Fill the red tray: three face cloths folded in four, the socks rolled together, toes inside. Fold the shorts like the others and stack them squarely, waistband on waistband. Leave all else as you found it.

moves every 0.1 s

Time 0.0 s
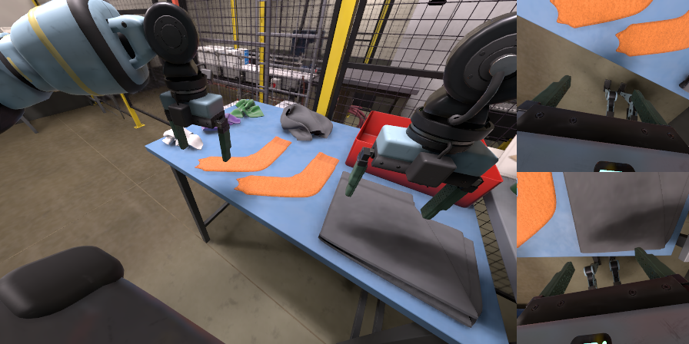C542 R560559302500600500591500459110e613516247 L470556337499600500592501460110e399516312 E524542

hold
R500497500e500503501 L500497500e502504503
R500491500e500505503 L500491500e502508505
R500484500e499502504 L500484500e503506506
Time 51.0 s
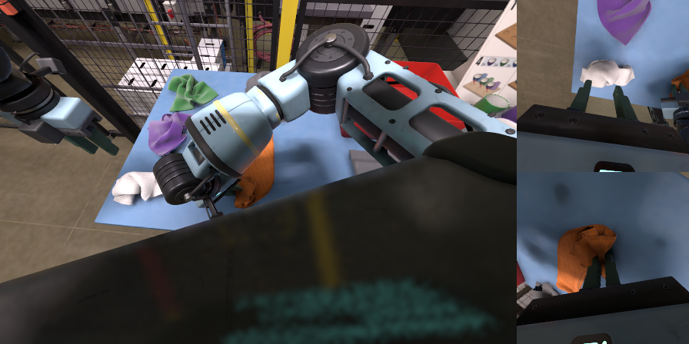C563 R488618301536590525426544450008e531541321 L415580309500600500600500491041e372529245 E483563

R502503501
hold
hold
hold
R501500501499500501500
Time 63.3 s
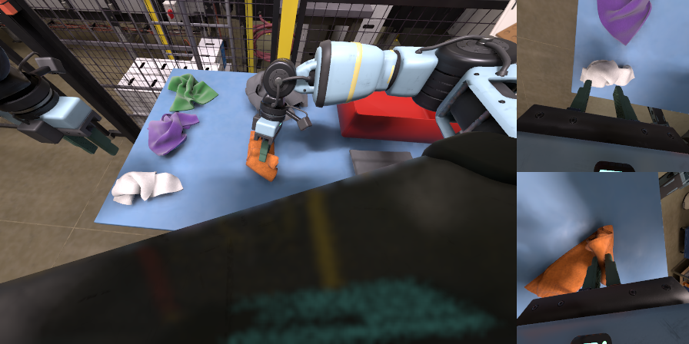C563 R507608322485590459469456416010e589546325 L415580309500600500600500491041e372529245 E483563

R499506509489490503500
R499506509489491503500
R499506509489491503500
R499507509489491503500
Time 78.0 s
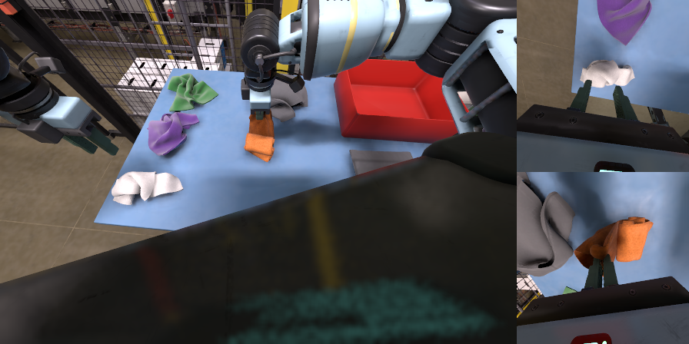C563 R504595351500599517500517401005e579529328 L415580309500600500600500491041e372528245 E483563

hold
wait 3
R499484499506497501500
R498468498512493502500
R499461497514492502500
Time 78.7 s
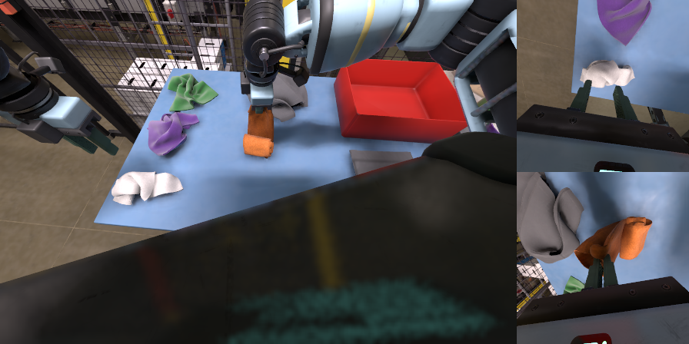C563 R504586351496596528506528404005e581526327 L415580309500600500600500491041e372528245 E483563

R499462497513493502500e509477495
R499463498513493502500
R499463498513493502500
R498462497513493502500
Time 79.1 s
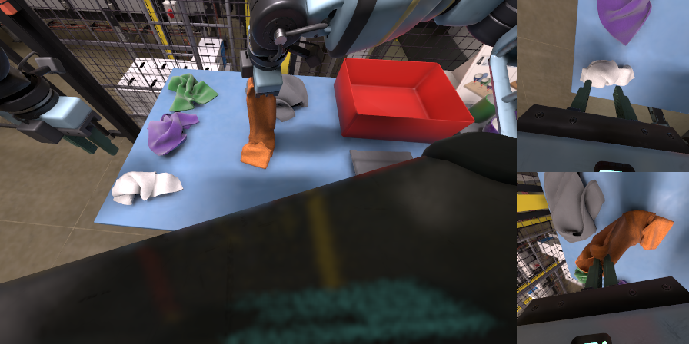C563 R503569350489588546514547413005e586517324 L415580309500600500600500491041e372528245 E483563

R498463497513493502500
R499463497513492502500
R499463498513492502500e510484492
R498463498513493503500e510482491
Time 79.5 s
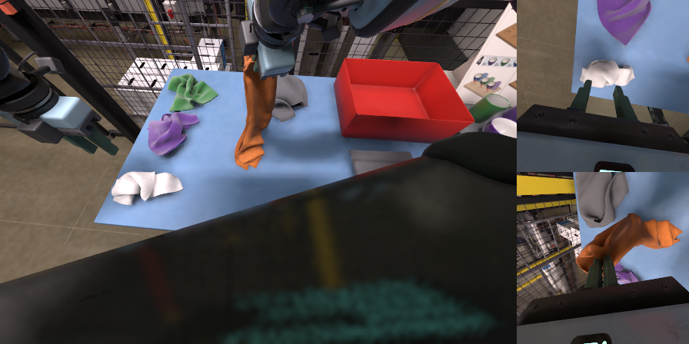C563 R502553349480577561522564426005e590510321 L415580309500600500600500491041e372529245 E483563

R498463498513493503500
R498465498512493504500
R498467499511493506500
R498468499511492506500
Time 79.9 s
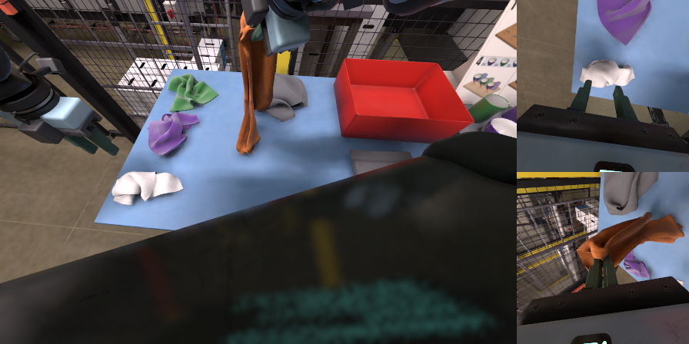C563 R502537348468563571524577441005e595506318 L415580309500600500600500491041e372529245 E483563

R499468499511492506500
R498468499511493507500
R498469500511493507500e514498492
R498468500511493506500e514498492
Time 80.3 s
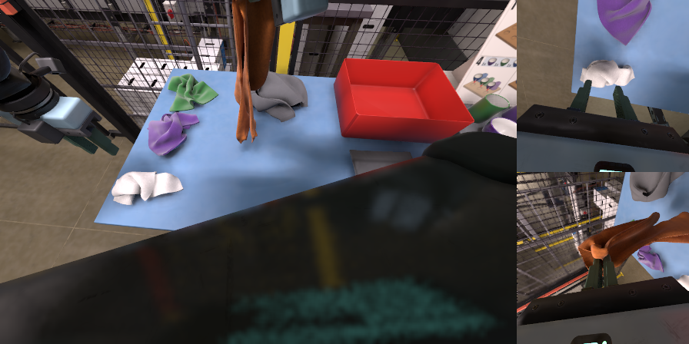C563 R501523347454547575522588458005e601505315 L415580309500600500600500491041e372528245 E483563

R498468499511493506500e513500493
R498468499511493507500e513502494
R498468499512492507500e513503494
R498469500511492506500e512503494
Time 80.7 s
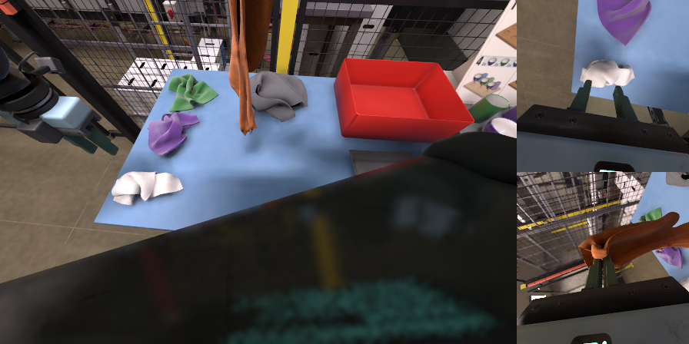C563 R500509347442529576517596476005e607505312 L415580309500600500600500491041e372528245 E483563

R498471500510493506500
R499481499507496504500
hold
hold
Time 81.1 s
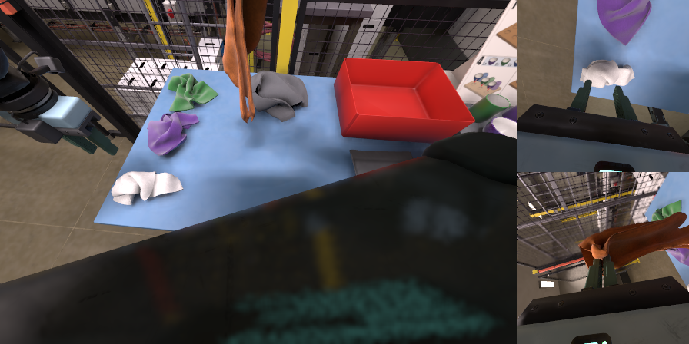C563 R499502347437521575514598484005e610506310 L415580309500600500600500491041e372528245 E483563

hold
hold
E501498
E503482
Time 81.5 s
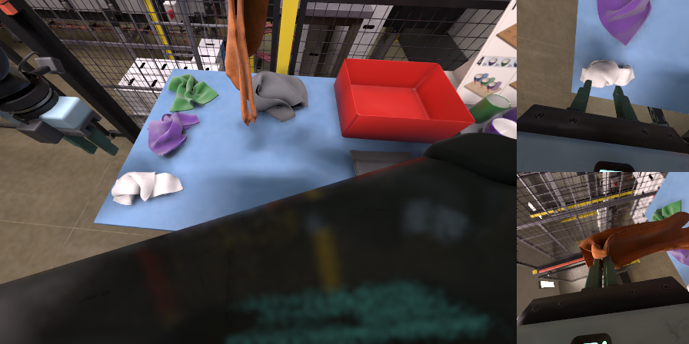C563 R500502347437521575514598484005e610506310 L415580309500600500600500491041e372528245 E483563

E506454
E509428
E510418
E509431
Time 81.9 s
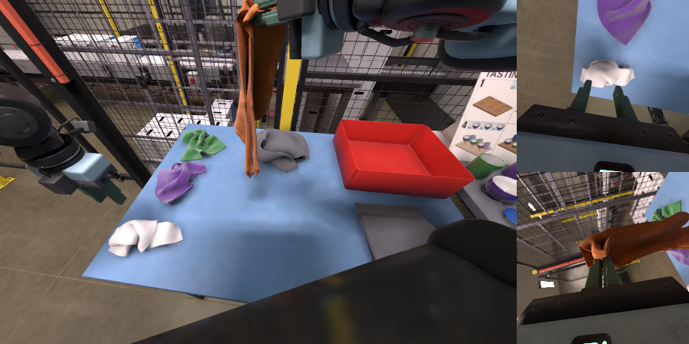C546 R503506341440521577513598484005e612510301 L417584307500600500599500487041e373533245 E485546

hold
hold
hold
hold
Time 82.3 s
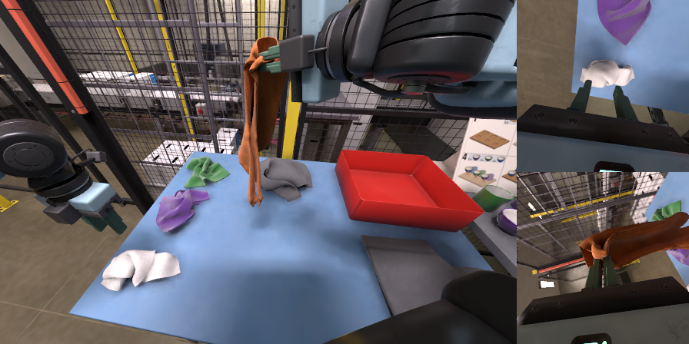C540 R505508340441521578513598484005e613512298 L418586307500600500599500486041e373534245 E486540

hold
hold
hold
hold
R504499503500506500500 L500500500500500500503
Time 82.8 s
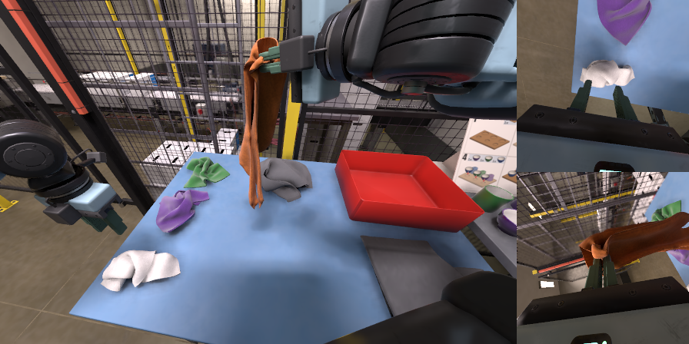C540 R505508340441521578513598484005e613512298 L418586307500600500599500486041e373534245 E486540

R508497506500513501500 L500500500500500500504
R509497507500515500500
R509497507500516500500
R509497507500516500500
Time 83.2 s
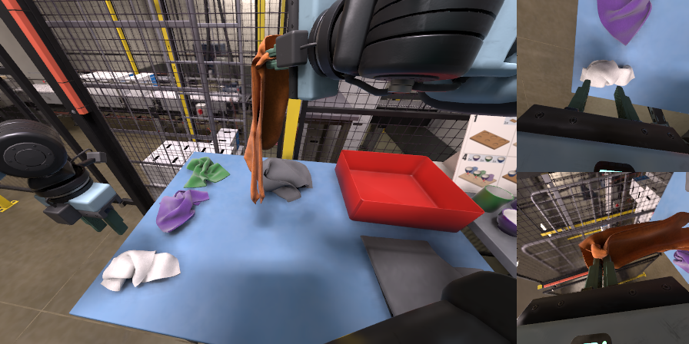C540 R509507343459521589509598481005e608508300 L418586307500600500599500486045e373534245 E486540

R509497506500516500500 L500500500500500500505
R509497506501515500500e481486502
R509497506501515500500e482486501
R509498507500516500500e481487502
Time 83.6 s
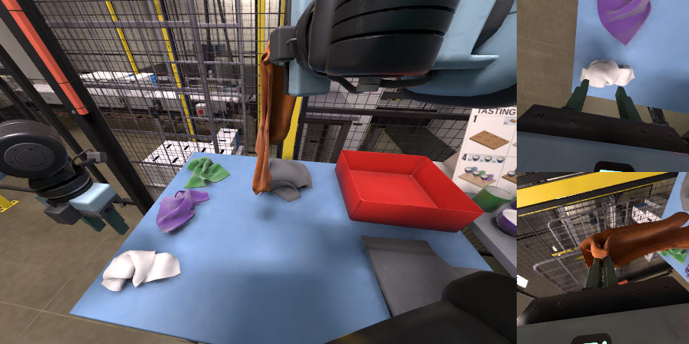C540 R513506346480520596504598480005e600502301 L418586307500600500599500486050e373534245 E486540

R509498507500516500500 L500500500500500500504
R509497507500515500500
R509498506500515500500 L500500500500500500503
R509498506500515500500
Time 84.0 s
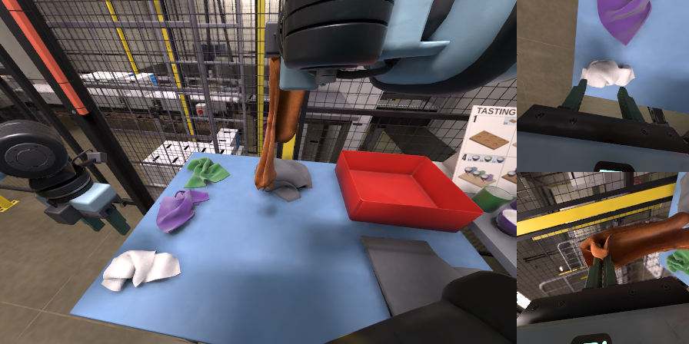C540 R517505349503521598499598479005e592498302 L418586307500600500599500486057e373534245 E486540

R508497506500514500500
R505498504500509500500
hold
hold
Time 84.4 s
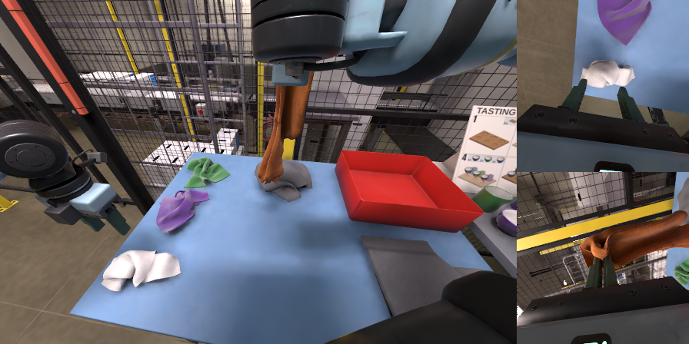C540 R519505350517521596497598479005e587497303 L418586307500600500599500486057e373534245 E486540

hold
hold
hold
L500501500
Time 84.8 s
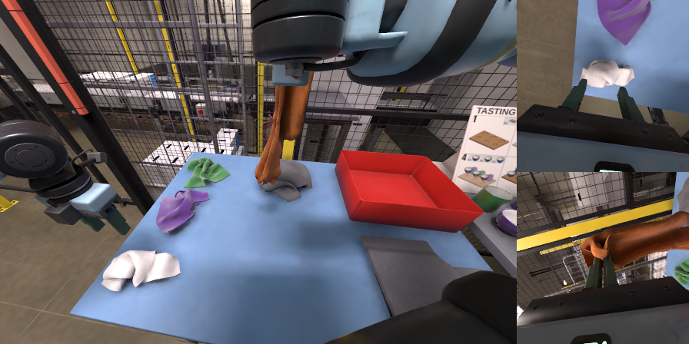C540 R519505350516521596497598479005e587497303 L418586307500600500599500486057e373534245 E486540

L501501502501500500500
L501502504502499501500
L501503506503499501500
L502505508504500501500
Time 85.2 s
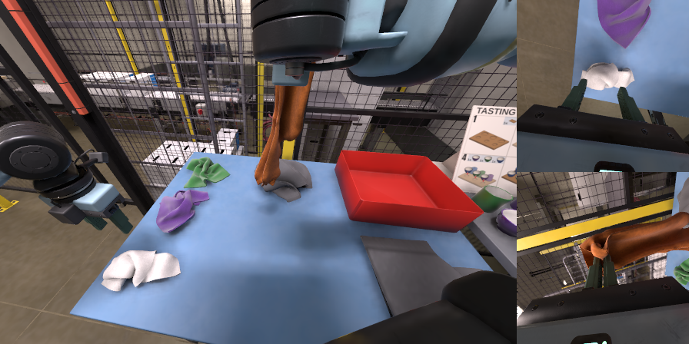C540 R519505350516521596497598479005e587497303 L419587308499600503599501487057e373535246 E486540

L503506511506500501500
L503506514507500501500
L504506515508500501500
L505507517509500502500
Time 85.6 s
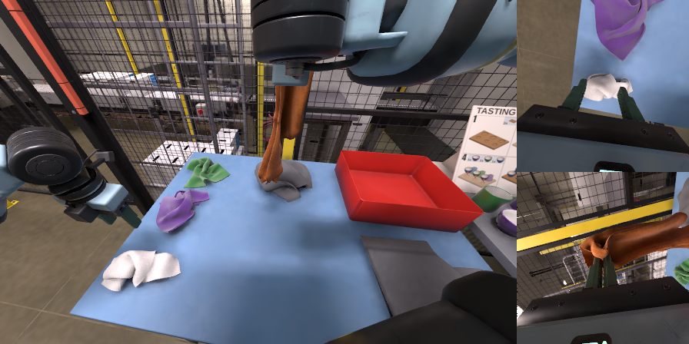C540 R519505350516521596497598479005e587497303 L420589314497599513599504487057e374536247 E486540

L506508519510500502500e503511506
L508507521511500501500
L510506523513501500500
L511505524514502500500
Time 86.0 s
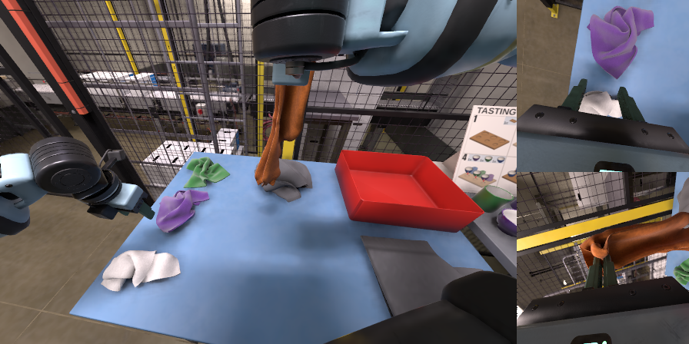C540 R519504350516521596497598479005e587497303 L423592324496596529599508488057e375540250 E486540

L513504524515503501500e504513506
L515502526516505501500e505515507
L517500527516506501500e505514506
L518497527517508502500
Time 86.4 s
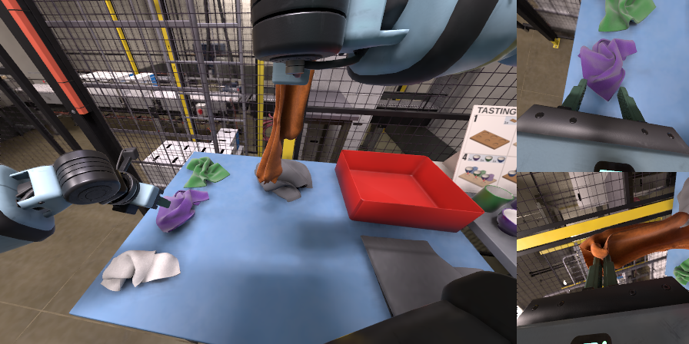C540 R519504350516521596497598479005e587497303 L430593335497586551598513483057e377546253 E486540

L521494526519511503500
L522491525520513505500
L524487524520516509500
L526484523521519513500
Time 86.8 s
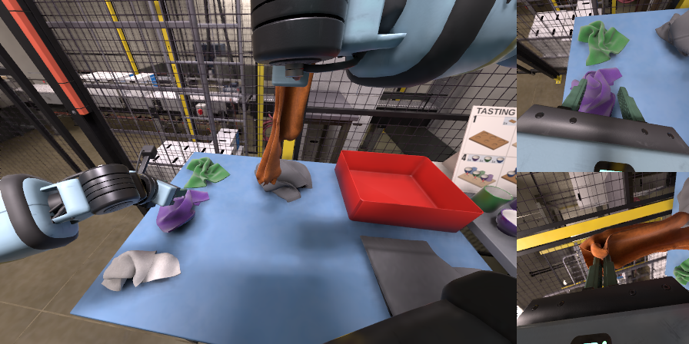C540 R519505350516521596497598479005e587497303 L440590347503568573591528470057e380550256 E486540

L526479521522522517500e507508507
L528475519523524523500
L529473517525525529500
L531471513527526535500
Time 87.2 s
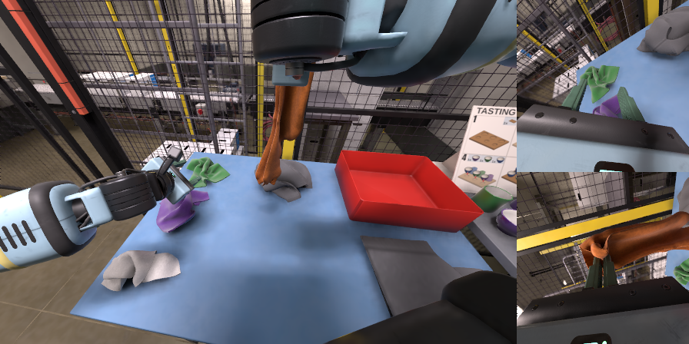C540 R519505350516521596497598479005e587497303 L452579355514543589560568458057e384551260 E486540

L531472509527525539500e508496509
L531473505527523540500e507495508
L530475502527521541500e507491508
L530478499528520543500e507489508
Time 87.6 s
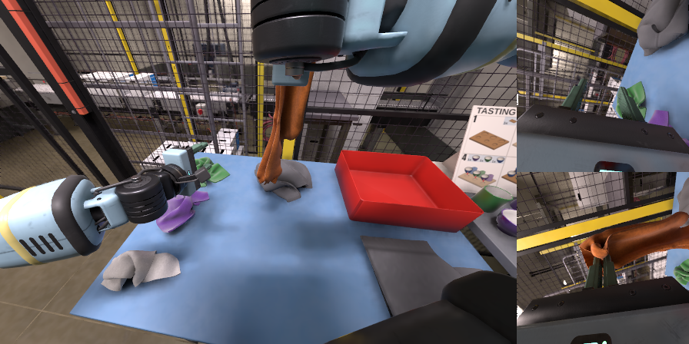C540 R519505350516521596497598479005e587497303 L466567358529518594494598483057e387547264 E486540

L530481497528519543500e508489508
L530484494529517543500e507489507
L529487492530516543500e508488507
L529491489530515543500e507488506
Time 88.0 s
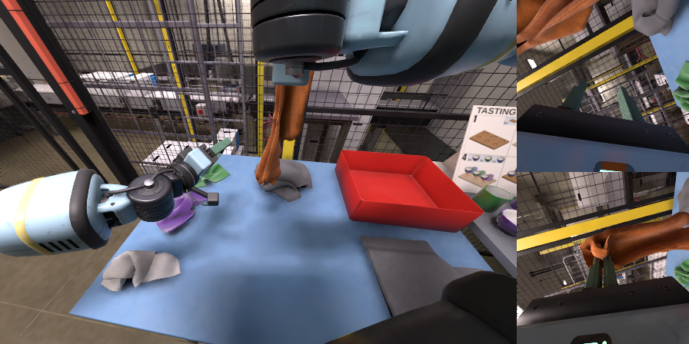C540 R519504350516521596497598479005e587497303 L479560356547503588436569532057e390542267 E486540

L529493487532515543500e506488505
L528498486533515542500e508488506
L526501486533514541500e507488505
L523504485533514540500e506489504
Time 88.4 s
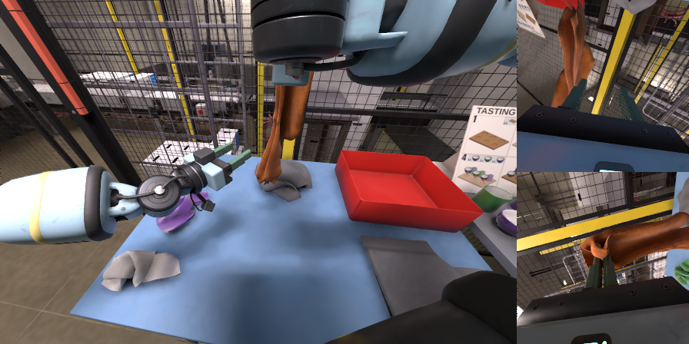C540 R519505350516521596497598479005e587497303 L491559350565500576424495565057e393537269 E486540

L521508484533514539500e507487504
L518511485534514538500e506487503
L515512486534514537500e508488504
L513515486533514536500e507487503
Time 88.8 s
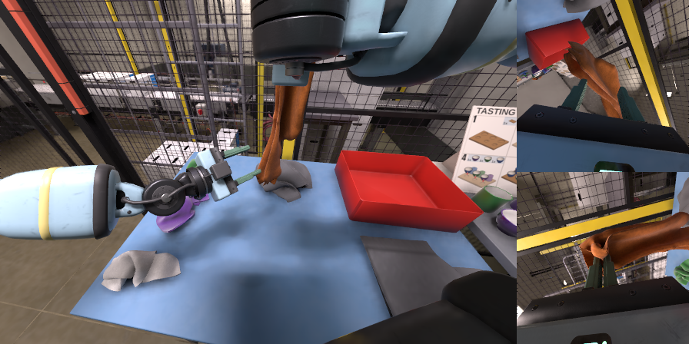C540 R519504350516521596497598479005e587497303 L500563343578507562463426556057e396531271 E486540

L510517487532514534500e507490503
L507517489532515532500
L503519490531515531500
L501518492530514530500e507487502
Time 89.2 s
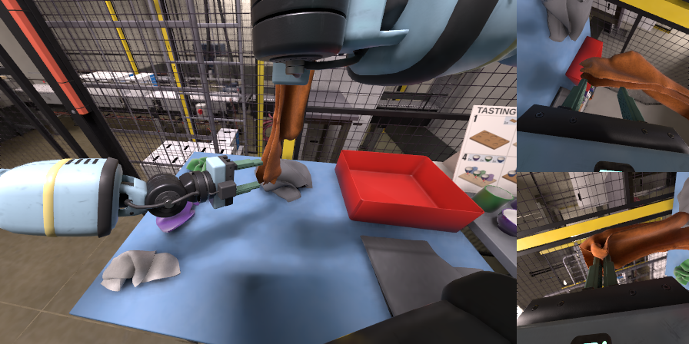C540 R519504350516521596497598479005e587497303 L503571338584521551516402514057e399526272 E486540

L499518494528514528500
L497518495527514527500
L495517496526514526500e507488501
L494515497524514524500e504491500
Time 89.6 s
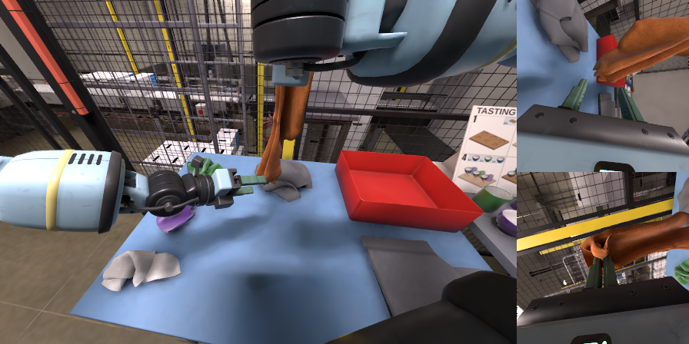C540 R519505350516521596497598479005e587497303 L502578336582536545553422467057e402521273 E486540

L492515499522513522500e503492500
L492513500520513521500e505492500
L492512500518512519500e504493500
L493510501517511517500e504494501
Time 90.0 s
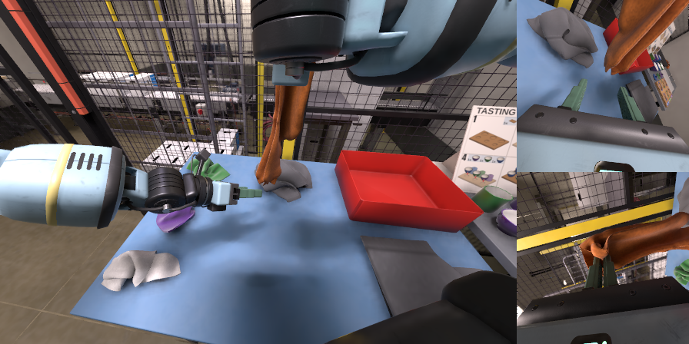C540 R519504350516521596497598479005e587497303 L498584336577548543563456436057e404518273 E486540

L492510501515510516500e504493500
L492508502513509514500e504494500
L493506502511508512500e502495499
L494505502509506510500e502496500
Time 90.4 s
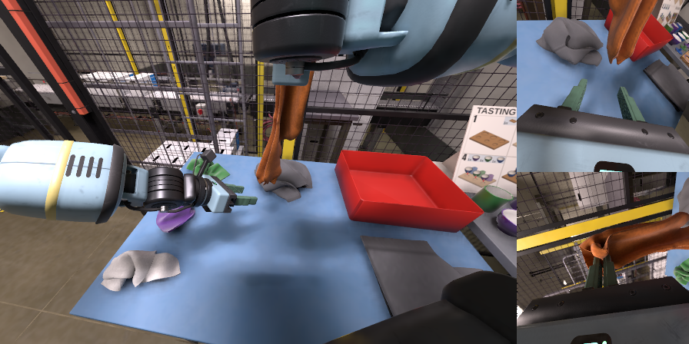C540 R519504350516521596497598479005e587497303 L495588336572555543559485421057e406515273 E486540

L495504501508505509500e503495501
L496503501506505507500
L497502501504503505500
L498501501503501503500
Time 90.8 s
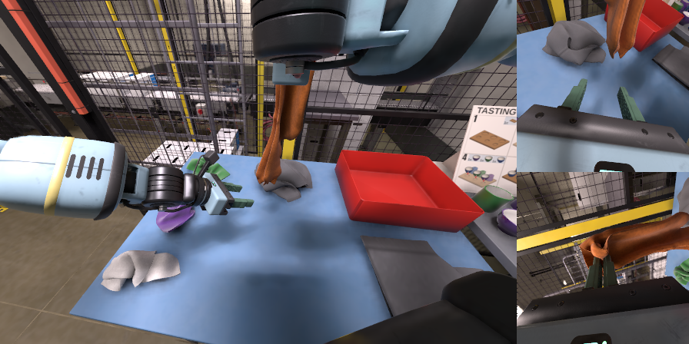C540 R519504350516521596497598479005e587497303 L493589337568559543554499416057e407513273 E486540

L499501500
hold
hold
hold
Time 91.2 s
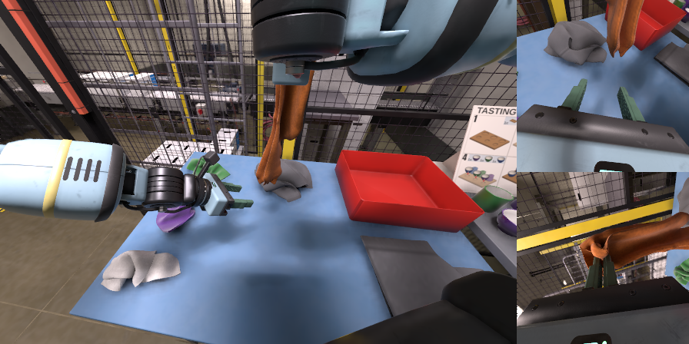C540 R519504350516521596497598479005e587497303 L493590337568559544554501416057e406515273 E486540

hold
hold
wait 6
R494504499
R488507499
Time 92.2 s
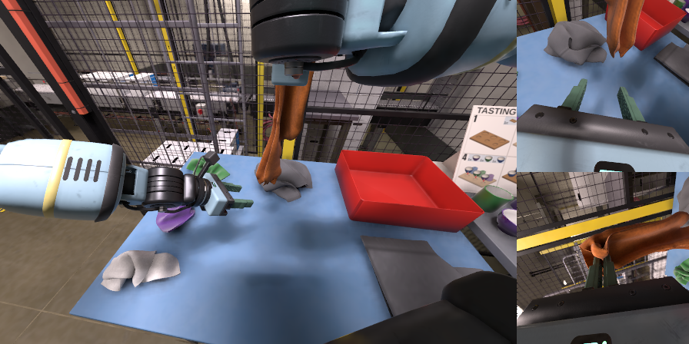C540 R518505350516521596497598479005e586497303 L493590337568559544554501416057e406515273 E486540

R486509499
R486509499
R487507496
R487504492
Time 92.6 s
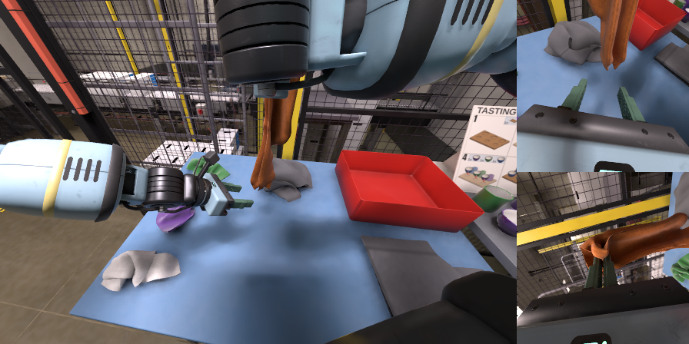C540 R512509349516521596497598479005e580497305 L493590337568559544554501416057e406515273 E486540

R486503491
R486504491
R487505491
R487504492e485492496
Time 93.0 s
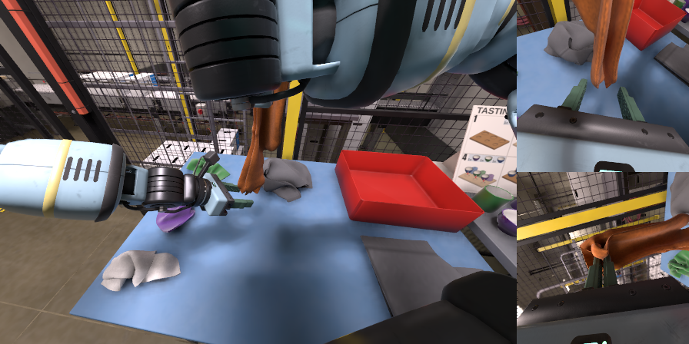C540 R506510345516521596497598480005e573497305 L493590337568559544554501416057e406515273 E486540

R486504492e484487492
R486504491e484491494
R486505491
R488503492
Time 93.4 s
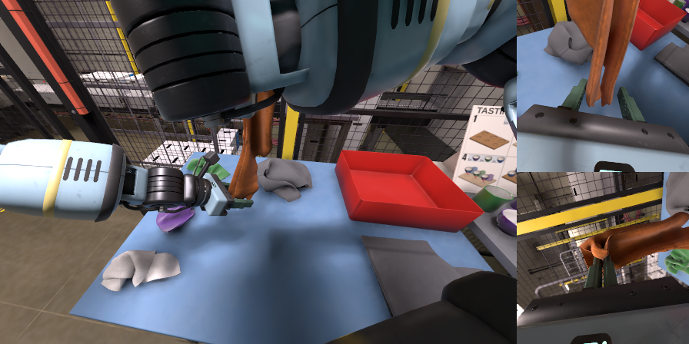C540 R500512341516521596497598480005e566493303 L493590337568559544554501416057e406515273 E486540

R493502495
hold
R500500500
hold
